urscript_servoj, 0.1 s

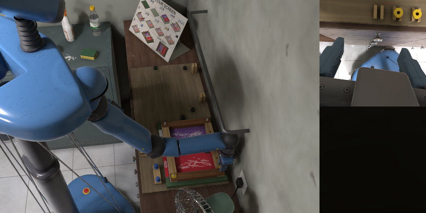R joints 41 31 70 0 -101 -4, 482 -569 97, 0 1 -100, -61 -79 0, 23. L joints -45 -22 128 0 -71 0, 321 -25 107, 40 -40 -82, -71 -70 -1, 94. Torso joints 827. Base. Camera -308 -947 1547, 45 45 -77, 71 -71 0
servoj([0.7214, 0.5357, 1.2219, 0.0027, -1.7622, -0.0643]) # right
rq_move(193) # right
servoj([-0.7860, -0.3884, 2.2305, -0.0027, -1.2388, -0.0060]) # left
rq_move(0) # left
set_torso([0.827])
set_base([0.000, 0.000, 0.0000])

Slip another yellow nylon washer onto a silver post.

servoj([0.7252, 0.5600, 1.1784, 0.0010, -1.7354, -0.0692]) # right
rq_move(206) # right
servoj([-0.7852, -0.3900, 2.2318, -0.0022, -1.2381, -0.0067]) # left
